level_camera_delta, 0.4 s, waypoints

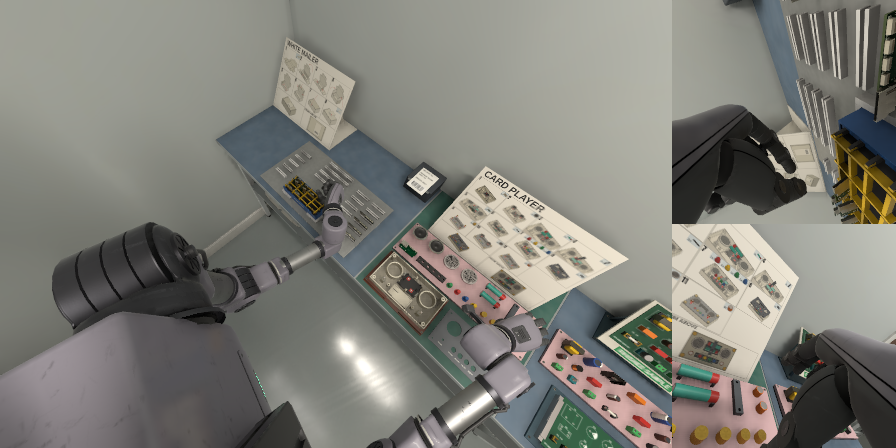R 488 730 31, 39 92 3, 89 -39 26, 96, tips 15 -12 123, 26 105 124, 5 106 125, -16 106 122, -40 102 103. L -54 747 495, -66 31 68, -74 -10 -67, 0, tips 22 -35 125, 22 -60 125, 5 -36 73, -11 -33 67, -26 -32 63. Base. Camera 869, 0 90 43, 100 0 0

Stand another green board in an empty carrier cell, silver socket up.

R500500500 L555502483452495450500t500500500i500500500m500501500r500500500l500500499
